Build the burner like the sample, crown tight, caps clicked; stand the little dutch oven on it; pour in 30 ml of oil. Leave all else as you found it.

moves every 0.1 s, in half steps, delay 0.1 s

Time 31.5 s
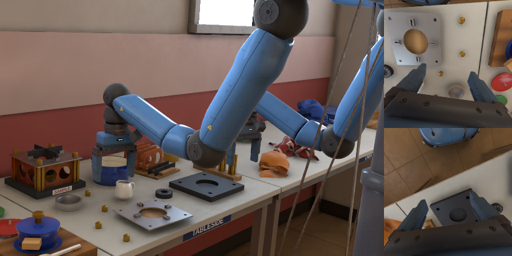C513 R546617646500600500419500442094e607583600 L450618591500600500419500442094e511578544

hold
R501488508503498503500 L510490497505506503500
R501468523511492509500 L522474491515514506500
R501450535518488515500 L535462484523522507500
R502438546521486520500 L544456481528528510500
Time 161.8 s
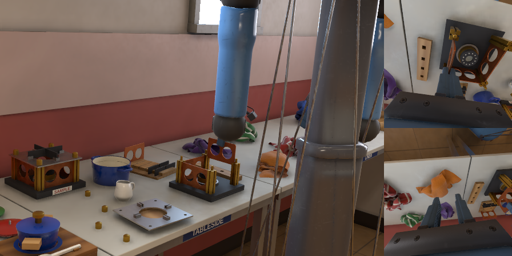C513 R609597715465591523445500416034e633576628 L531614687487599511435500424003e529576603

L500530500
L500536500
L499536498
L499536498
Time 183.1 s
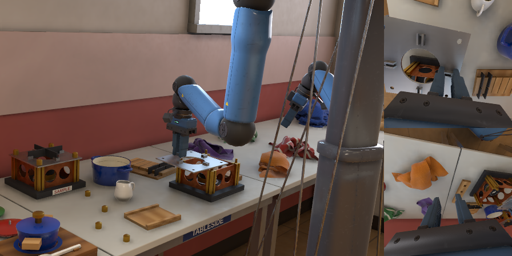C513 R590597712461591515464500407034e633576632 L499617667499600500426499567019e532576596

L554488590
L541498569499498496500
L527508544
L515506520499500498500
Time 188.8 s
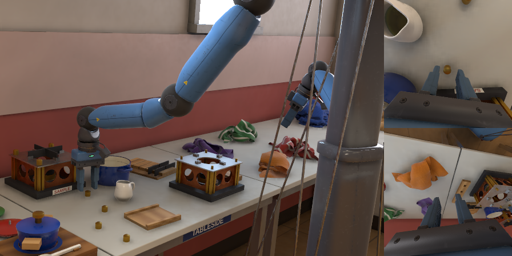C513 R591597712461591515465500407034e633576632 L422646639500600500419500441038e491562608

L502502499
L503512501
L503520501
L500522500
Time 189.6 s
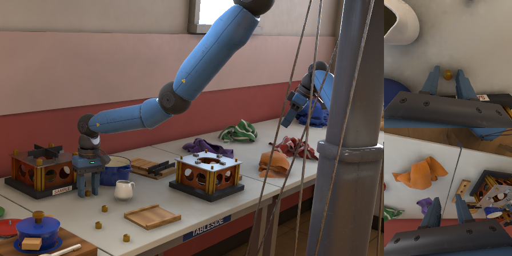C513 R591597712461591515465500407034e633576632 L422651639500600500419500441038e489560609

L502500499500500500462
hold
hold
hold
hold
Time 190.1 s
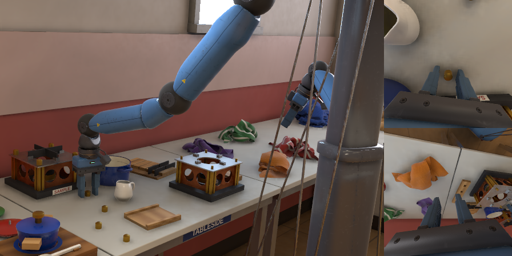C513 R591597712461591515465500407034e633576632 L423651639500600500419500441031e489561609

hold
hold
hold
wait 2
L506480504500496500500
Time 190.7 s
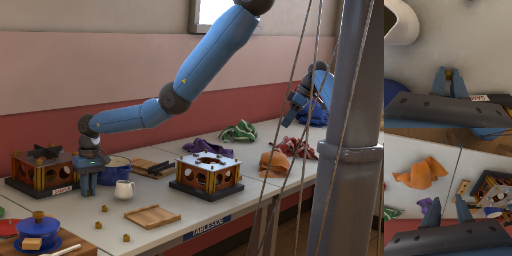C513 R591597712461591515465500407034e633576632 L423651639500600500419500441017e489561609

L518460511500490500500
L549454520500484500500
L575458530500476500500
L588462537500474500500
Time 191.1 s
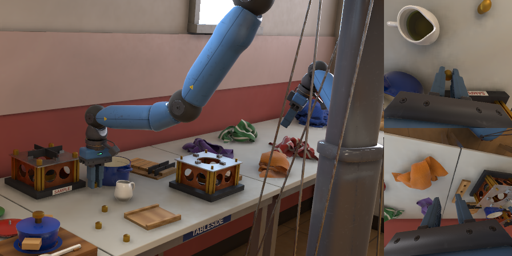C513 R591597712461591515464500407034e633576632 L434641644500600500429500430017e501567606

L591462540500476500500
L591464540499476498500
L591466540499476498500
L591466540502476499500
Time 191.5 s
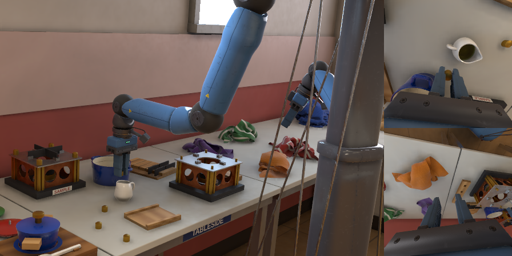C513 R591597712461591515464500407034e633576632 L454633653499600500443499418017e515572603

L591466540502476499500
L590466538499476498500
L591464540499476498500
L589464540499476498500
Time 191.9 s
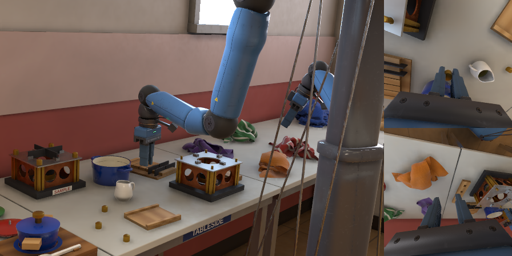C513 R591597712461591515464500407034e633576632 L474625662499600500459500409017e524574601

L589466540499476498500
L588470539502474499500
L583474536502472499500
L566490529499478498500
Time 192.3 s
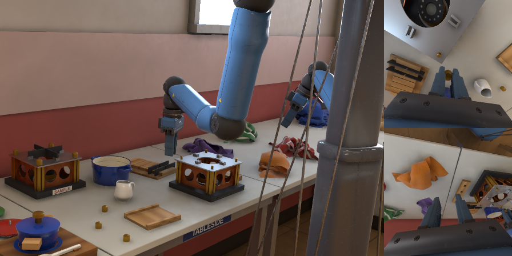C513 R591597712461591515465500407034e633576632 L491619670499600500475500403017e529575601

L544504519499488498500
L520506510
L505502503
hold
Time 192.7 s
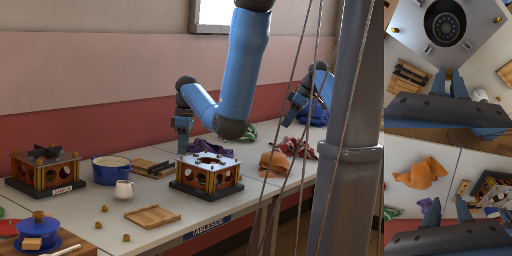C513 R591597712461591515465500407034e633576632 L497620673500600500480500402017e530575601

hold
L500500500500498500500
L499504498
L499506496
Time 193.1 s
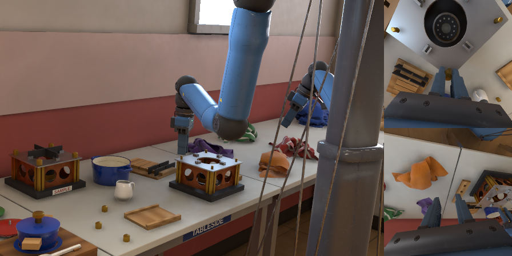C513 R591597712461591515465500407034e633576632 L497620672500600500481500402017e530575601

L499506496
L499506498
L499506498
L500504500
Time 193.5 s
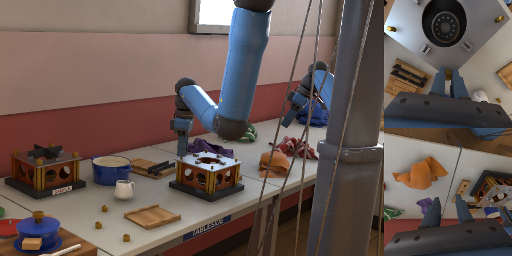C513 R591597712461591515465500407034e633576632 L497622672500600500481500402017e530575600

L500506500
L500508500
L500500500
hold
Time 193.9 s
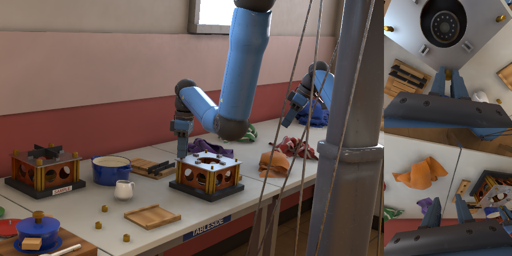C513 R591597712461591515465500407034e633576632 L497622672500600500481500402017e530575600

hold
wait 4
L501502502
L500504500
L500506500
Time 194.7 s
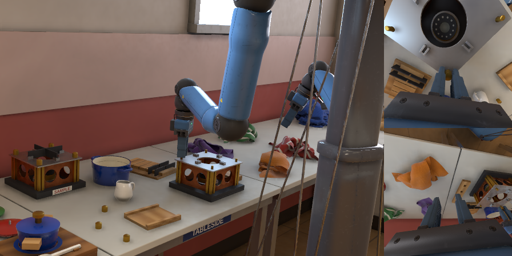C513 R591597712461591515465500407034e633576632 L497623672500600500481500402017e530575600

L500508500
L500508500
L500508500
hold
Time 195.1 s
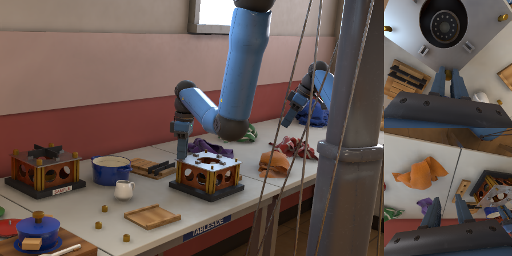C513 R591597712461591515465500407034e633576632 L497624672500600500481500402017e530575600

hold
L500504500
L500508500
L500512500
L500518500
